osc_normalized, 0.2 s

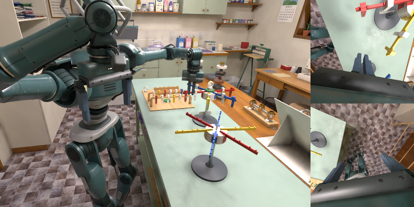R 331 -344 1290, -1 0 -100, -35 -94 0, 110. L 414 281 1115, 1 0 -100, 97 23 1, 8. Base. Camera 602 -693 1511, -34 83 -44, 92 39 3

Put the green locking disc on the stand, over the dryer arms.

[0.000, 0.000, 0.000, 0.000, 0.000, 0.000, -1.00, -0.200, 0.302, -0.008, -0.004, 0.008, 0.088, 0.84, 0.000, 0.000, 0.000]
